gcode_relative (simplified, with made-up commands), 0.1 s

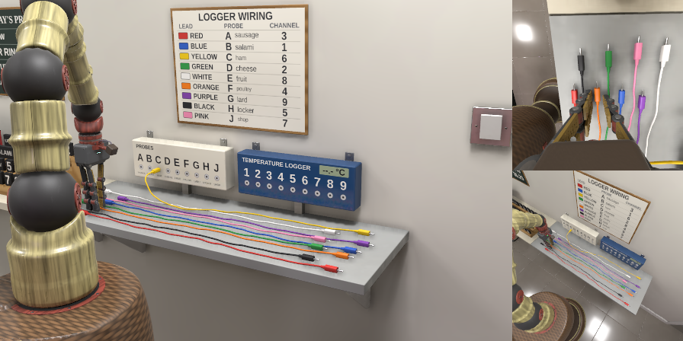R 470 329 23, -1 0 -100, 100 1 -1, 22. Base. Camera -637 -837 549, 83 48 -28, 49 -87 -3

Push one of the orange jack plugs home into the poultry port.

G91 G1 X-0.4 Y-0.8 Z-0.1 A-0.1 B0.1 C-0.5 S0.0
